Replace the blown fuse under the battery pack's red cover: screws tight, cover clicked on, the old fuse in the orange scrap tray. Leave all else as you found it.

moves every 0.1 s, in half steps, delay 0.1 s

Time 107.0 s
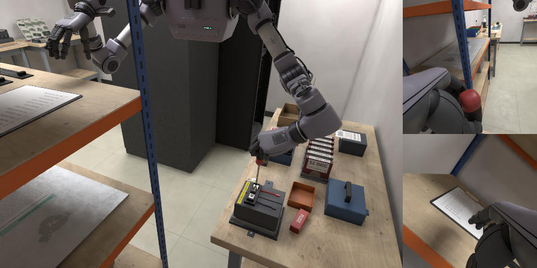C531 R399551459489597477467474409096t515488623i526605624m505606625r484606622l460602603e395577535 L551618421489587548599503517024t515474624i522434625m505435625r488457556l472459551e589578479

L514506510500400500500
L510506511500398500500
L504508511500404500500
L502508512499420503500
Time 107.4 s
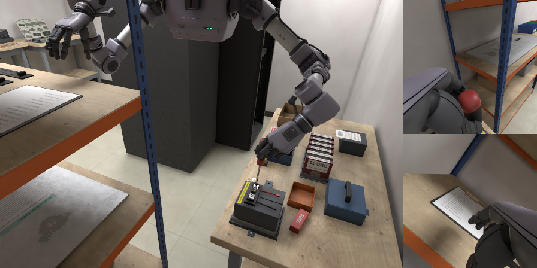C531 R399551459489597477467474409096t515488623i526605624m505606625r484606622l460602603e395577535 L552618420465588532569502572024t516474624i522434625m505435625r488457556l472459551e614568497

L498506513499428503500
L498506513499432503500
L496506514499432503500
L498506513498426501500
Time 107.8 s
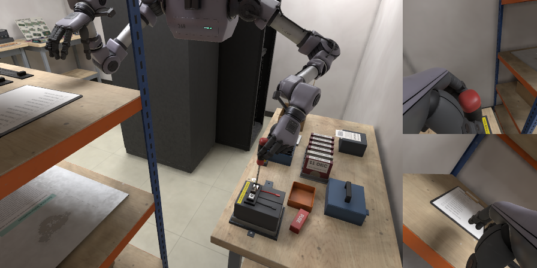C531 R399551459489597477467475409096t515488623i526605624m505606625r484606622l460602603e395577535 L552618421453588509524503597024t516474624i522434625m505435625r488457556l472459551e623562510

L497506511500420500500
L497506509500414500500
L497506509500406500500
L496506508500402500500
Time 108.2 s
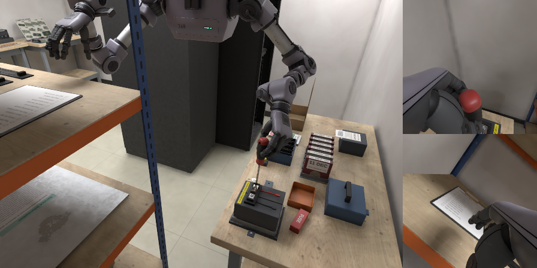C531 R399551459489597477467474409096t515488623i526605624m505606625r484606622l460602603e395577535 L552618422455587482468503595024t516474624i522434625m505435625r488457556l472459551e607584525

L492506509500390500500
L488506508499384498500
L485506507501378497500
L485506505502378499500
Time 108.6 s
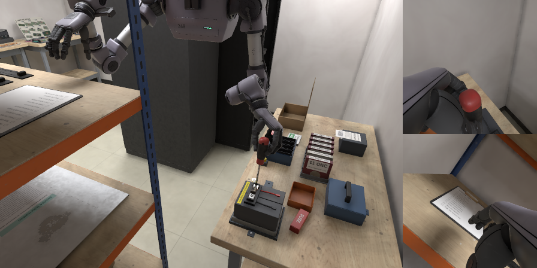C531 R399551459489597477467474409096t515488623i526605624m505606625r484606622l460602603e395577535 L552618422479587456412503548024t516474624i522434625m505435625r488457556l472459551e561605530

L484506501502376499500
L485506500501384497500
L491504499501424497500
hold
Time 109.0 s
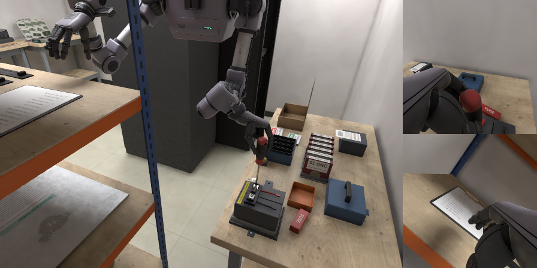C531 R399551459488597477467474409096t515488623i526605624m505606625r484606622l460602603e395577535 L550618422519587455406503466024t516474624i522434625m505435625r488457556l472459551e535602510

hold
hold
hold
L501494502
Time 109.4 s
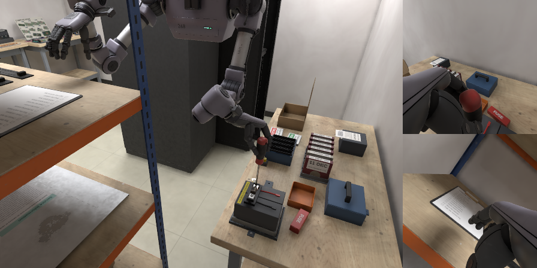C531 R399551459489597477467474409096t515488623i526605624m505606625r484606622l460602603e395577535 L550618422525587458411504454024t516474624i522434625m505435625r488457556l472459551e533601506

L501484502500502500500
L503470501500522500500
L507462502501542497500
L519468507507544483500
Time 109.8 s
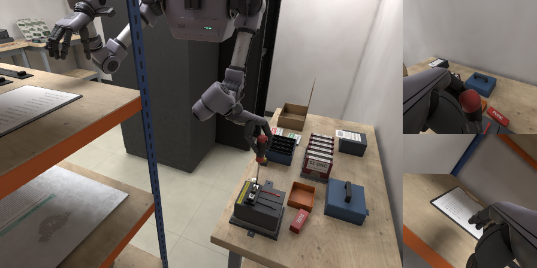C531 R399551459489597477467474409096t515488623i526605624m505606625r484606622l460602603e395577535 L550615423522587457408504460024t516474624i522434625m505435625r488457556l472459551e534601507

L530480509514538466500
L541502516523542448500
L545522523532550437500
L539538529537554433500
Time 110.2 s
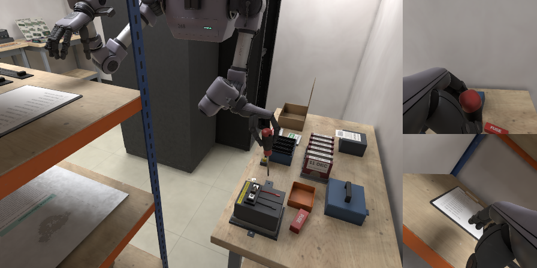C531 R399551459489597477467474409096t515488623i526605624m505606625r484606622l460602603e395577535 L556611425528587459404527491024t516474624i522434625m505435625r488457556l472459551e539604516

L531548532540556435500
L521558539544556440500
L515566546547558443500
L509576554549558444500
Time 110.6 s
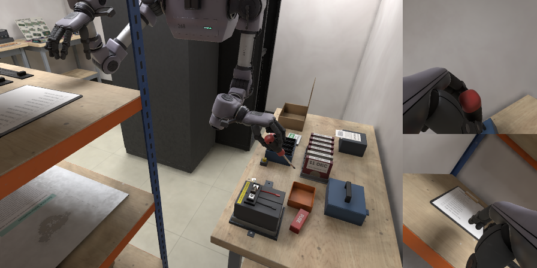C531 R399551459489597477467475409096t515488623i526605624m505606625r484606622l460602603e395577535 L564620432553579467432562539024t516474624i522434625m505435625r488457556l472459551e549606534

L508588563552558445500
L503592568550554452500
L502592571547550457500
L502592573543546463500
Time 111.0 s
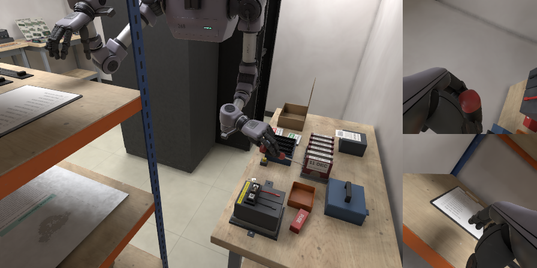C531 R399551459489597477467475409096t515488623i526605624m505606625r484606622l460602603e395577535 L566636444568566469481557580024t516474624i522434625m505435625r488457556l472459551e559602552

L505592574541542466500
L505588574539538471500
L506586572536534476500
L506588572533532479500
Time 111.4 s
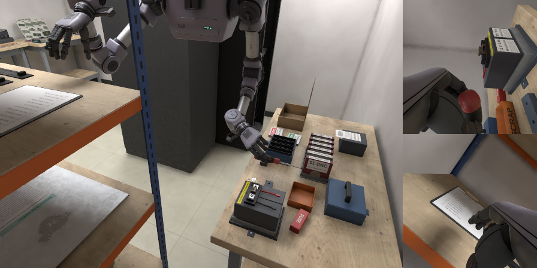C531 R399551459489597477467475409096t515488623i526605624m505606625r484606622l460602603e395577535 L567655459574557466520530593024t516474624i522434625m505435625r488457556l472459551e567597564

L507590567529528480500
L507582554523522486500
L505576541518516490500
L504560524511510494500
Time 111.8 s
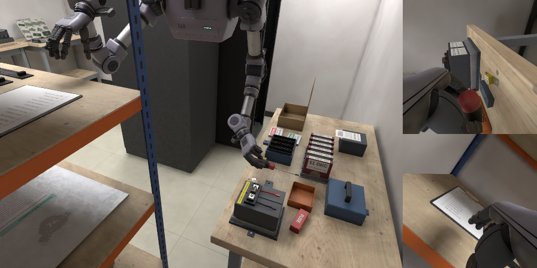C531 R399551459489597477467475409096t515488623i526605624m505606625r484606622l460602603e395577535 L568673473575554462542506591024t516474624i522434625m505435625r488457556l472459551e570594567

L501544510506504498500
L501522504
hold
L500500500500500500500t503466486i498519494m500517492
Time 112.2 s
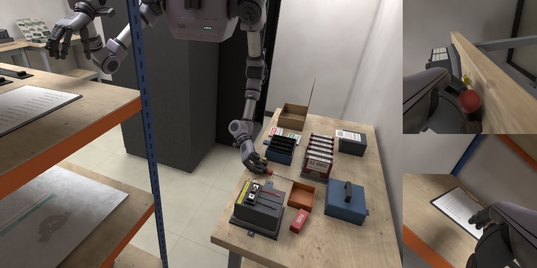C531 R399551459489597477467474409096t515488623i526605624m505606625r484606622l460602603e395577535 L568682476575554461546500589024t516474624i522434625m505435625r488457556l472459551e570596564

Lt503465486m500518492
Lt503463484i498520493m500519491
Lt502472490i499516495m500515494
Lt501490498i500505499m500505498
Lt501500500i500499500m500500499
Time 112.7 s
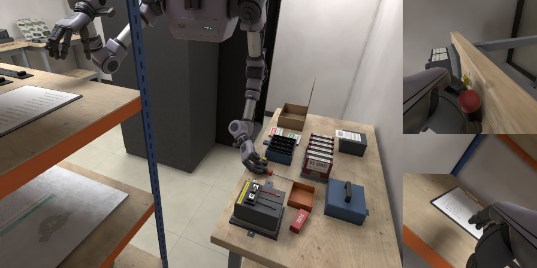C531 R399551459489597477467474409096t515488623i526605624m505606625r484606622l460602603e395577535 L568682476575554461546500589025t515474624i522434626m505435625r488457556l472459551e570596564

Lt501500500m500499500
Lt500500499i500499500
Lt500500499m500499500
Lt500502500i500497500m500497500
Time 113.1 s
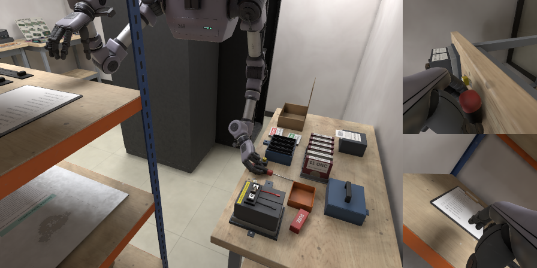C531 R399551459489597477467474409096t515488623i526605624m505606625r484606622l460602603e395577535 L569682476575554461546500589029t516476624i522432626m505433626r488457556l472459551e570596564

Lt499506500i501493500m500493500r500501503l500501502
Lt499508500i501489499m500491500r500502506l500501504
Li501493499r500503507l500501504
Li500497500r500502506l500501505
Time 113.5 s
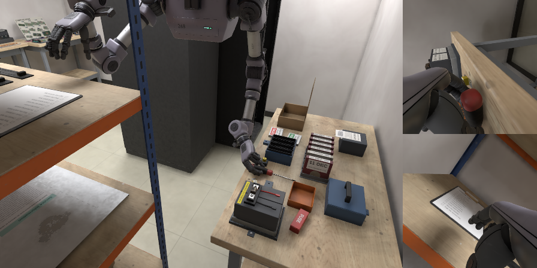C531 R399551459489597477467474409096t515488623i526605624m505606625r484606622l460602603e395577535 L569682476575554461546500589043t515483624i523423625m505425626r488459560l472460554e570596564

Lt500500501r500501504
Lr500500503l500501503
L500496500i500501500l500501502
L500488500l500501502
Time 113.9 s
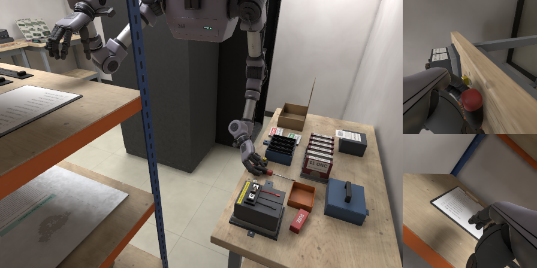C531 R399551459489597477467474409096t515488623i526605624m505606625r484606622l460602603e395577535 L568682476575554461546500589046t515484625i523422626m505423625r489460565l473461558e570596564

L500474500
L499460498
L500452500
L500452500
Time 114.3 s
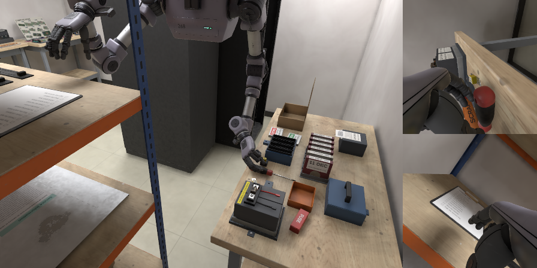C531 R399551459489597477467474409096t515488623i526605624m505606625r484606622l460602603e395577535 L568676476575554461546500589046t515483625i523423625m505423625r489460566l473462560e571594567

L500462500
L500472500
L500486500
hold
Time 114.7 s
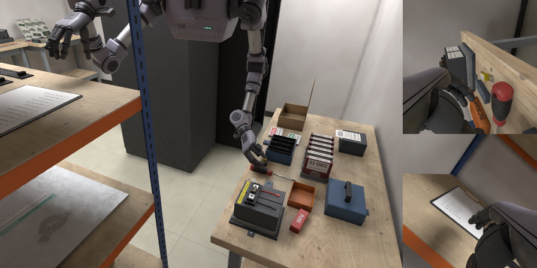C531 R399551459489597477467474409096t515488623i526605624m505606625r484606622l460602603e395577535 L568669476575554461546500589046t515483625i523423625m505423625r489460566l473462560e572591572

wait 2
Lt500503500i500496501m500504498
Lt500512501i501487502m500518488
Lt500522500i502479500m500531469
Lt500524498i502478498m500526460
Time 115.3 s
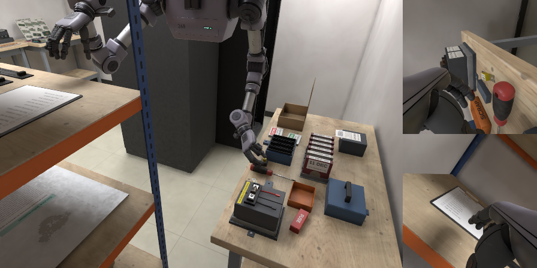C531 R399551459489597477467474409096t515488623i526605624m505606625r484606622l460602603e395577535 L568669476575554461546500589049t515487625i524418627m505429622r489460566l473462560e572591572

Lt500518497m500514463
Lm500503480
Lm500501491
Li500499500m500501497
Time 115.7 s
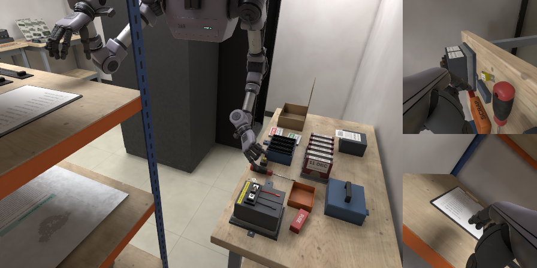C531 R399551459489597477467474409096t515488623i526605624m505606625r484606622l460602603e395577535 L568669476575554461546500589071t515512623i526396625m505456577r489460566l473462560e572591572

hold
hold
L505482475492486509500t500492502i499506501
L509466444483468520500t500488502i499508501
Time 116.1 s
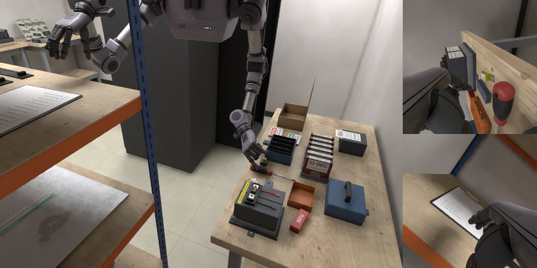C531 R399551459489597477467474409096t515488623i526605624m505606625r484606622l460602603e395577535 L569669476575554462545500589071t515513623i526396625m505457575r489460566l473462560e572591572

L512454412473448534500t500486501i499510500
L514456399468436544500t500488497i499505499
L512458393466428551500t501490493i500503498
L507464397467426553500t501491489i500504497
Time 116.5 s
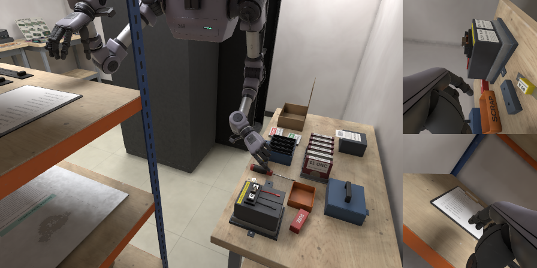C531 R399551459489597477467474409096t515488623i526605624m505606625r484606622l460602603e395577535 L571660458570568478505526596048t515496623i525409626m505457574r489460566l473462560e568597563

L495470407471426553500t500491487i499507493
L483474409474424557500t500490490i500509489
L466478414479426559500t500490494i500509486
L452480417484428560500t500489498i499509490
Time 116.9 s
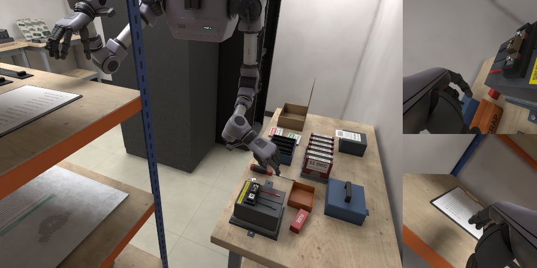C531 R399551459489597477467474409096t515488623i526605624m505606625r484606622l460602603e395577535 L569655440545589494445533576031t516483610i524418617m505457574r489460566l473462560e559604541

L443482426491438556500t500490499i499510495
L439486436495448550500t500490500i499510499
L447496454500462538500i499511500
L459504469500474527500t500501500i500501499
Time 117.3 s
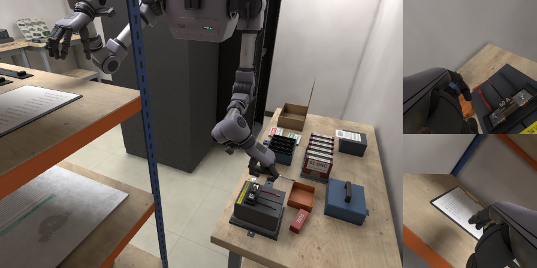C531 R399551459489597477467474409096t515488623i526605624m505606625r484606622l460602603e395577535 L556653425509600499410508543013t516471608i523431610m505457574r489460566l473462560e549605518

L479506486502486514500t500498498i499507497m500500498r500500498l500500498
Lt500507500i500502500m500499500r500500501l500501500
L499500498500500500500t500502500i500504501m500500501r500500501
L501500502t500499501i500502502m500500501r500500501l500500501
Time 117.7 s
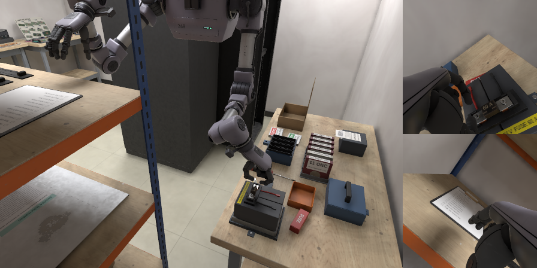C531 R399551459489597477467474409096t515488623i526605624m505606625r484606622l460602603e395577535 L551653422500600501406500535011t516473608i522437609m505456574r489460566l473463559e546604511

hold
Lt500499499i500502499
Lt501491496i500509495m500500498r500500498l500500498
Lt500498500i500499500m500500499r500501500l500501500
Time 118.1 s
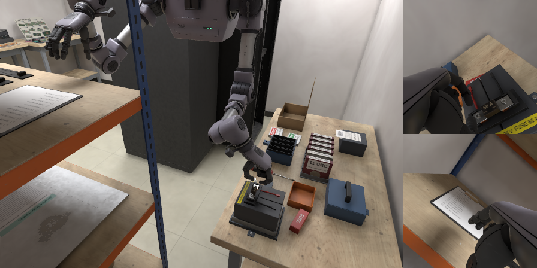C531 R399551459489597477467474409096t515488623i526605624m505606625r484606622l460602603e395577535 L551653422500600500406500535008t516471608i522439609m505456574r489460566l473462559e546604511

L500500500500504500500i500498501m500500501r500500501l500500501
L501506497500524500500t499503502m500500501r500500501l500500501
L501514497500544500500i500498501
L502520499500538500500
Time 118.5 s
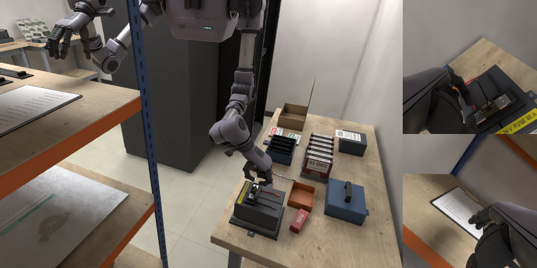C531 R399551459489597477467474409096t515488623i526605624m505606625r484606622l460602603e395577535 L551654422500600500411500545006t516468608i522439609m505456574r489460566l473463560e547604513

L501524502500522500500
L500516500498508501500
hold
L500500500
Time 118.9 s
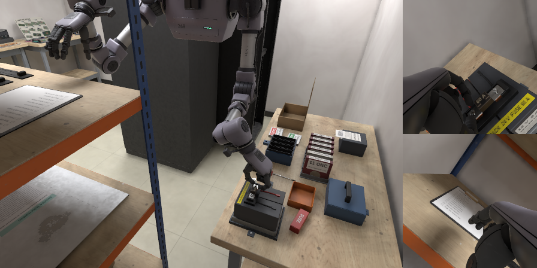C531 R399551459489597477467474409096t515488623i526605624m505606625r484606622l460602603e395577535 L551658422500600500418500558007t515469608i522438610m505456574r489460566l473463560e550605516

L500500500500500500500
Lt500497500i500502500
Lt500494500i499505500
hold
Li499505500
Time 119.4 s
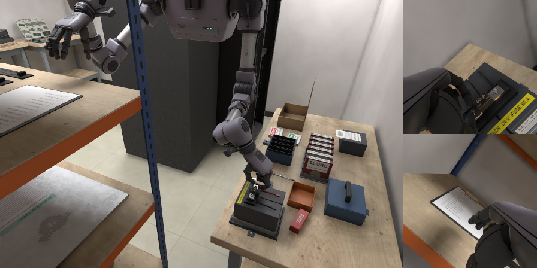C531 R399551459489597477467474409096t515488623i526605624m505606625r484606622l460602603e395577535 L551658422500600500418500558002t515465608i522441610m505456574r489460566l473463560e550605517

Lt500498500i499505500
Lt500503500i499505500
Li499505500
Lt501499499i500502498
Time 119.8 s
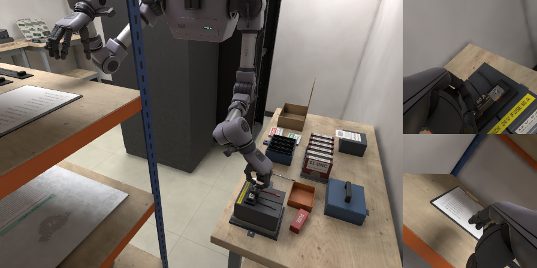C531 R399551459489597477467474409096t515488623i526605624m505606625r484606622l460602603e395577535 L552658422500600500418500558000t515465608i521446610m505456574r489460566l473463560e550605517

L498502501500492500500t501495498i500503497m500500498r500500498l500500498
L496502501500450500500m500500497r500500497
L496500501501406502500t500494498i499505497m500500497r500500497l500500497
L494500502500382500500t501494498i500506497m500500497r500500497
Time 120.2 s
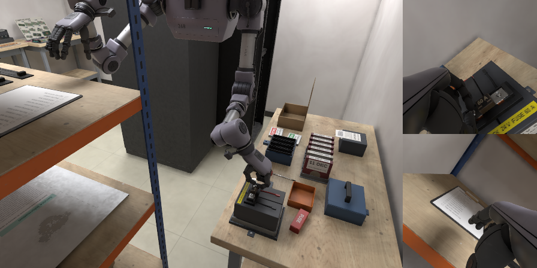C531 R399552459489597477467474409096t515488623i526605624m505606625r484606622l460602603e395577535 L551658422500600500407500538000t515464608i521446609m505456572r489460564l473463558e548604514

L494500502502380499500t502493498m500500497r500500497l500500498
L496498501502412499500t502493497i499507496m500500497l500499498
L498498501502450499500t502492497i499508496m500500497r500499498
L500496500500476500500
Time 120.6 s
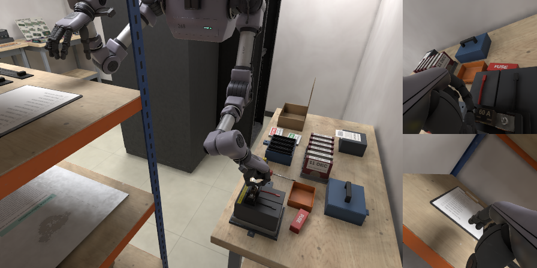C531 R399551459489597477467474409096t515488623i526605624m505606625r484606622l460602603e395577535 L551658423500600500405500468000t515464608i521446610m505456569r489460561l473462555e540598495

L500492500500490500500t502491496i499509495m500500497r500499498l500499498
L500486500t503490495i499510494r500499497
L501480502502502499500t503489494i499511493m500500497l500499498
L509476510500510500500
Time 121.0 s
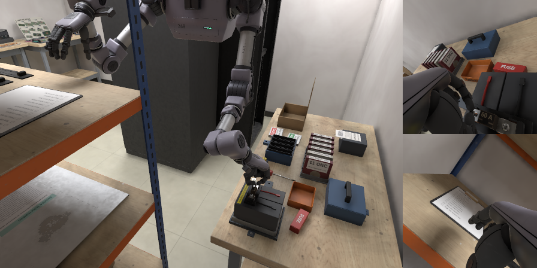C531 R399551459489597477467474409096t515488623i526605624m505606625r484606622l460602603e395577535 L551656423500600500408500462000t515464609i521447610m505456565r488458558l473461553e540597493

L518476524500522500500m500499498r500499498l500499498
L536496547500542500500
L551516566500562500500
L562538583499576498500
